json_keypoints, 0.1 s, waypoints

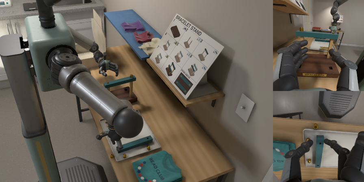R 258 -277 72, 6 4 -100, -17 99 3, 30, tips 0 -25 145, 23 102 130, 0 23 146, -23 101 131. L 406 242 164, 7 -100 0, -100 -7 0, 59, tips 0 39 145, 23 -38 147, 0 -38 147, -23 -37 147. Base. Camera -17 -1105 1113, 33 72 -61, 92 -39 3
{"right": {"points": [250.4, -282.0, 191.7, 261.8, -302.2, 71.3, 253.3, -252.7, 72.6], "thumb": [0.0, -24.8, 145.0], "index": [23.0, 102.1, 129.6], "middle": [0.0, 23.1, 146.3], "ring": [-23.0, 100.5, 131.1]}, "left": {"points": [398.1, 361.7, 163.8, 366.5, 239.4, 163.8, 445.4, 244.6, 163.8], "thumb": [0.0, 39.0, 144.9], "index": [23.0, -37.8, 146.7], "middle": [0.0, -37.8, 146.8], "ring": [-23.0, -37.5, 146.6]}, "base": [0.0, 0.0, 0.000]}

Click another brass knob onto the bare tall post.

{"right": {"points": [226.4, -293.8, 182.8, 237.6, -314.4, 62.4, 228.8, -264.1, 63.8], "thumb": [0.0, -25.4, 144.9], "index": [23.0, 102.4, 129.3], "middle": [0.0, 23.2, 146.2], "ring": [-23.0, 103.8, 127.8]}, "left": {"points": [398.3, 362.2, 163.0, 366.4, 239.8, 163.2, 446.0, 245.1, 163.4], "thumb": [0.0, 39.4, 144.9], "index": [23.0, -38.2, 146.8], "middle": [0.0, -38.2, 146.8], "ring": [-23.0, -37.6, 146.6]}, "base": [0.2, -0.3, 0.000]}
